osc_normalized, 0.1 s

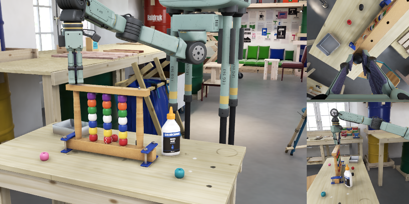R 875 -176 251, 0 0 -100, 75 66 0, 24. Camera 1731 499 414, -88 -41 -23, -42 91 0

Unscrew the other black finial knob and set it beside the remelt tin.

[-0.001, 0.000, 0.007, 0.003, 0.003, 0.333, 1.00]
